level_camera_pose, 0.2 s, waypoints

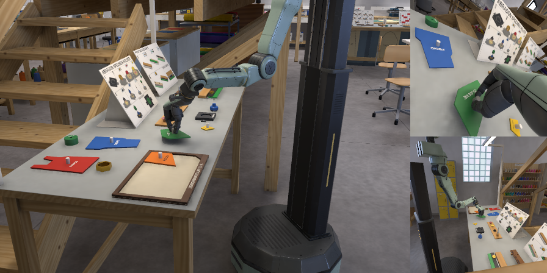R -130 535 1457, 0 100 1, -62 -1 78, 2, tips 20 41 148, 22 70 149, 9 55 76, -14 52 68. Base. Camera 585, 0 36 93, 100 0 0
R468634614500600501438499578002t500500500i500500500m500500500r500500500 B500500500

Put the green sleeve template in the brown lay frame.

R468633614500600501438499578000t501506498i501493498m500499500
